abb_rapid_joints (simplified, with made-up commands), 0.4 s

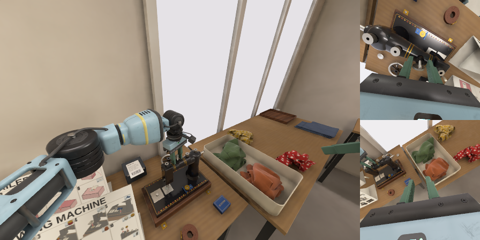R joints 132 96 -89 128 -86 78 22, 376 -409 1249, 66 17 -73, 24 -97 -1, 30. L joints 100 7 -93 59 -84 86 -79, 551 24 1034, -4 -7 -100, -76 65 -1, 36. Torso joints 509. Base. Camera 117 2 1464, 89 2 -45, 2 -100 0
T_ROB_R: MoveAbsJ [132.1,95.6,-88.8,128.4,-86.0,77.5,21.6], v10, fine, tool0;
T_ROB_R: g_MoveTo 29.6;
T_ROB_L: MoveAbsJ [100.3,6.7,-93.0,58.7,-83.7,86.2,-78.8], v10, fine, tool0;
T_ROB_L: g_MoveTo 35.8;
Set_torso [508.6];
Set_base [0.0,0.0,0.0];

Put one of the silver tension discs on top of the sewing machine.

T_ROB_L: MoveAbsJ [100.9,6.7,-92.8,58.9,-83.5,86.7,-78.6], v20, fine, tool0;
T_ROB_L: g_MoveTo 41.6;
Set_base [0.0,-0.1,0.0];
